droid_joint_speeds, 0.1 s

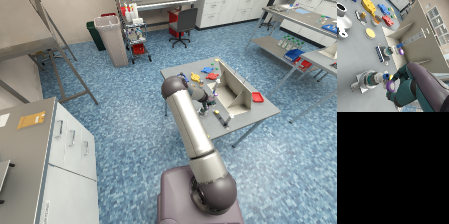R joints -21 69 -41 85 1 15 43, 620 -168 976, -18 -23 -96, 76 -65 1, 13, tips 13 27 124, 15 65 125, 6 45 62, -10 43 56, -22 42 51. Torso joints 871. Base. Camera 17 151 1748, 59 -2 -80, -4 -100 0

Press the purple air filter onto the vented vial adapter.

[0.00, 0.00, 0.00, 0.00, 0.00, 0.00, 0.00, 1.00, 0.000, 0.000, 0.000, 0.000, 0.000, 0.000, 0.000, 0.000, 0.000, 0.000, 0.000, 0.000, 0.000, 0.000, 0.000, 0.000, 0.000, 0.000, 0.00]
